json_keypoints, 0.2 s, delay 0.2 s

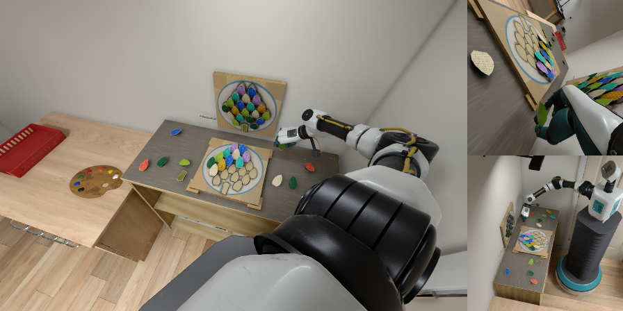R 347 -605 72, 28 -24 -93, 68 73 2, 19, tips 15 22 124, 15 69 125, 6 43 69, -10 41 61, -21 40 55. Base. Head -40 52. Camera 46 -56 746, 47 -39 -79, -64 -77 0
{"arm": {"points": [313.0, -576.3, 183.5, 333.9, -619.4, 71.8, 360.2, -591.1, 72.5], "thumb": [14.8, 22.3, 124.1], "index": [15.4, 68.6, 124.8], "middle": [6.2, 43.4, 68.6], "ring": [-9.6, 40.5, 61.3], "little": [-21.5, 40.0, 55.2]}, "base": [0.0, 0.0, 0.000], "head": [-0.699, 0.907]}

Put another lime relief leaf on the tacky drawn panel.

{"arm": {"points": [351.9, -548.6, 192.1, 365.5, -592.1, 80.5, 385.6, -580.4, 80.8], "thumb": [14.9, 26.4, 123.4], "index": [16.1, 64.9, 124.4], "middle": [6.1, 43.4, 68.5], "ring": [-9.6, 40.8, 61.2], "little": [-21.3, 40.1, 55.1]}, "base": [0.1, 0.1, 0.000], "head": [-0.698, 0.906]}
